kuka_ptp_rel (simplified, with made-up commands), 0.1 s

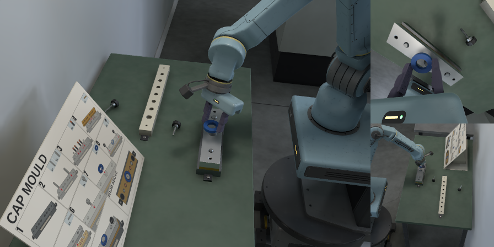R joints -48 23 -25 116 21 38 121, 469 243 99, 16 21 -96, 77 -64 -1, 41. Torso joints 295. Camera 470 983 724, 6 -75 -66, -99 -12 5

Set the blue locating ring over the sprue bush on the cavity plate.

PTP_REL {A1 0.45, A2 -0.04, A3 0.24, A4 0.72, A5 0.73, A6 -0.77, A7 -0.47}
GRIP(32.0)
